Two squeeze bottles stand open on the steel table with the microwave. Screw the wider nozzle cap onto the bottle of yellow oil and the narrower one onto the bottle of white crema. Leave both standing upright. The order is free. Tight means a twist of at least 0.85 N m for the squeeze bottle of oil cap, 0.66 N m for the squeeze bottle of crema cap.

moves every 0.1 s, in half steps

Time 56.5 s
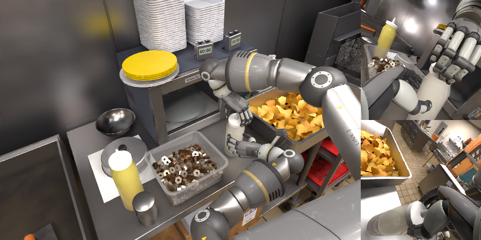C541 R539638404498600501589502455049t513508604i518569605m504569605r490564602l476565592e576584364 L541655399490530595599500511040t513482604i517427605m503433605r490434602l477433591e507653315

Lr500499500
Lt500501500i500499500m500499500r500498500l500498500
Lt500501500i500499500m500498500l500498500
Lt500503500i500497500m500496500r500496500l500496500
Lt500510500i501492500m500493500r500493500l500492500
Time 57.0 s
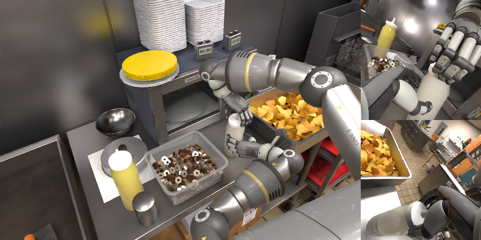C541 R539638404499600501589502455049t510508604i518569605m504570605r490564602l476565592e576584364 L541655399490530595599500511045t513485604i517424605m502430605r490431602l477430591e507653315

R502502500t502537490m500488497r500494499 Lt500517500i501491500m501492500r500491500l500491499
Lt500516500i500491500m501491500r500490500l500492498
Lt500513500i500494499m501490500r500491500l499492497
Rt504537491 Lt500509499i500497499m500491500r500492500l499493496
Lr500494500
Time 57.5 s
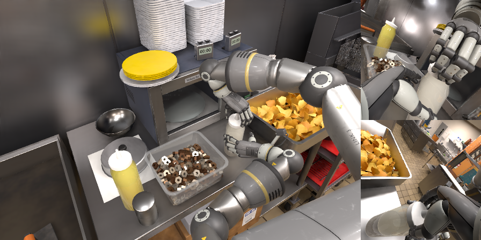C541 R539638404499600501589501455049t509508604i518569605m503570605r489564602l476565592e576584364 L541655400490530595599500511079t512506604i518413605m503416606r490417602l477417588e507653315

Lr500496500
Rt505537490 Li500497499
R502502504 Lr500499500
R503504510
R505504514 L496500506i500499500
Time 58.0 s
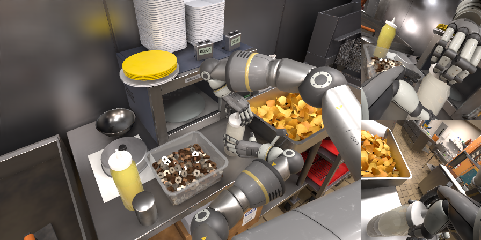C541 R539638405499600501590501455049t511508604i518569605m503570605r489564602l476565592e576585364 L541655400490530595599500511081t512508604i518411604m503413606r490413602l477417588e507653315

R505504516 L493500510502500500500i500501500
R505506520e484506499 L493498510502502500500i500502501
R503506520t505538490e480504497 L496498506502506500500
R503506518 L496500502504510500500
R503506516t503529495i499485498m500491498r500496499 L496500504506512500500
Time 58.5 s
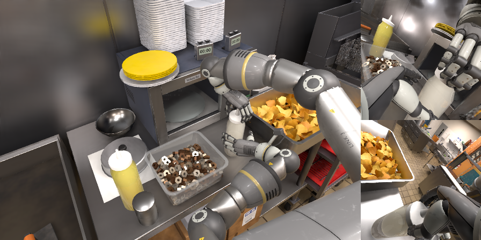C541 R540638409499600500589501455049t513508604i518569605m503569605r489563602l476565592e573586364 L539654401494527596600500507081t512508604i518413605m503413606r490413602l477416588e504653315

R503506514t500510500i500495500m500497500r500499500 L496500506506512500500
R501506510t498500500i500501500m500501500r500501500 L496498506506514500500
R500506508500498498500t498500500r500502500l500501500 L496498506506514500500
R498506508500494498500i500501500m500502500r500502500l500502500 L496500506506514500500
R498504506500484500500t499500500i500501500r500502500e496492496 L496500504508514500500
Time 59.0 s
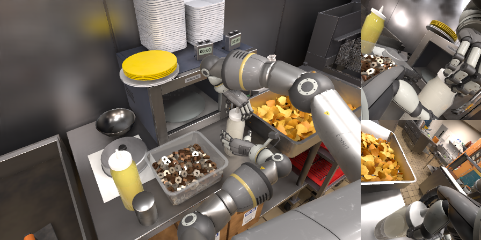C541 R541639412500600500590500457053t512505604i518570605m503571605r489564602l476566592e571588364 L539654403506522597600499494081t512508604i518413605m503413606r490413602l477416588e498654314

R500500506500474500500t499498499i500503500m500503500r500504500l500504500 L496498504508514500500
R500498504500460500500t500494499i500507500m500506500r500509500l500509500 L496496504506514500500
R498500504500446500500t500493500i500509500m500509501r500513500l500512498 L496498504504512500500e476494495
R498500502500436500500t501492500i500510500m500511500r501512500l500511497 L498500504504510500500
R498500500500434500500r501509500l500507497e542476498 L498500502504508500500
